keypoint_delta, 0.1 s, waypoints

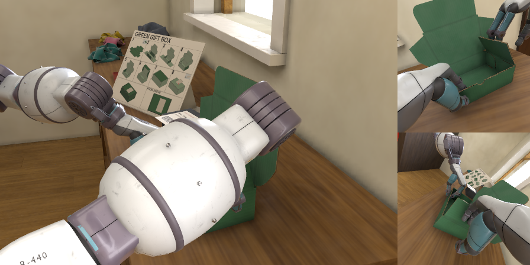R 55 415 720, 7 98 19, -28 -16 95, 59, tips 21 18 153, 30 98 154, 5 97 154. L -100 484 891, 16 96 -22, -93 7 -37, 0, tips 23 -49 153, 32 -67 154, 5 -66 154. Base. Camera 535, 0 38 93, 100 1 0

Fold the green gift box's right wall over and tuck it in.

R500501512507501497489501500t501501500i500500500m500501500 L502505500496500499496501499t501472488i497519492m502509495 B500500500
